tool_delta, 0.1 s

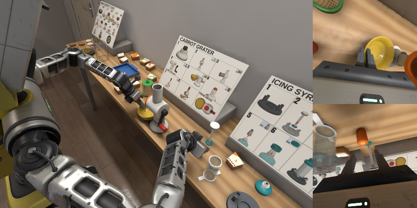R 186 619 439, 56 71 43, -61 0 79, 54. L -76 668 730, 49 87 5, 59 -28 -76, 6. Base. Camera 1558, 0 67 74, 100 0 0

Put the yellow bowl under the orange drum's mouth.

R518500518500500500500 L501501500500500500524 B500500500
